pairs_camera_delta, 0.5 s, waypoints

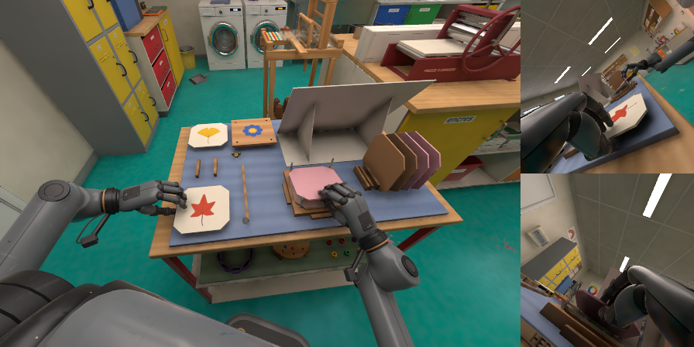R 179 63 544, -43 -33 84, -17 -88 -44, 3, tips 17 37 123, 24 57 125, 6 56 125, -13 55 121. L -235 95 557, 53 40 75, -76 61 22, 21, tips 17 -28 124, 25 -65 124, 6 -65 125, -14 -66 121. Base. Head 17 48. Camera 518, 0 -67 -74

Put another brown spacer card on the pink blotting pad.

R: position x=+9 y=+33 z=-25 rotation rx=+1.1 ry=+1.6 rz=-2.7 grip=+15 thumb thumb_x=+1 thumb_y=-8 thumb_z=+0 index index_x=+1 index_y=+7 index_z=-1 middle middle_x=+0 middle_y=+8 middle_z=-1 ring ring_x=-1 ring_y=+8 ring_z=+0 | L: position x=+8 y=+1 z=+0 rotation rx=+5.7 ry=+10.1 rz=-9.2 grip=+1 thumb thumb_x=+0 thumb_y=+0 thumb_z=-1 index index_x=+0 index_y=+0 index_z=+0 ring ring_x=+0 ring_y=+0 ring_z=+0
